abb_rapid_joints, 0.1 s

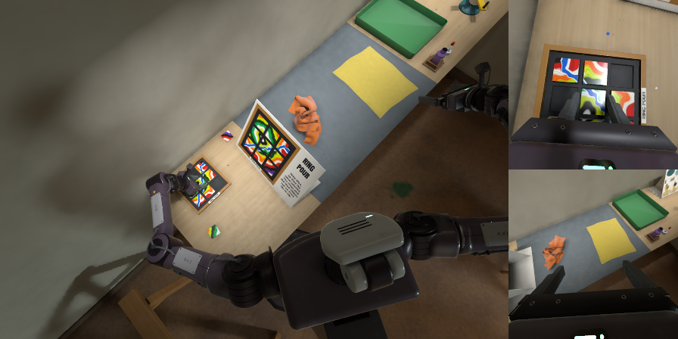R joints 46 113 -39 102 -51 19 -86, 485 -545 442, 68 6 -73, 11 -99 2, 110. L joints 41 54 -55 57 -61 8 -159, 525 382 30, 20 -40 -89, -86 -51 4, 51. Torso joints 879. Base. Camera 107 155 1251, 32 -3 -95, -24 -97 -5
T_ROB_R: MoveAbsJ [46.1,112.5,-39.0,102.0,-50.6,18.8,-86.4], vmax, fine, tool0;
T_ROB_R: g_MoveTo 110.0;
T_ROB_L: MoveAbsJ [40.8,53.9,-54.8,57.0,-60.9,7.6,-158.8], vmax, fine, tool0;
T_ROB_L: g_MoveTo 51.1;
Set_torso [879.4];
Set_base [0.0,0.0,0.0];

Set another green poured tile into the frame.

T_ROB_L: MoveAbsJ [40.7,55.0,-53.8,59.7,-62.3,6.7,-155.5], vmax, fine, tool0;
T_ROB_L: g_MoveTo 64.1;
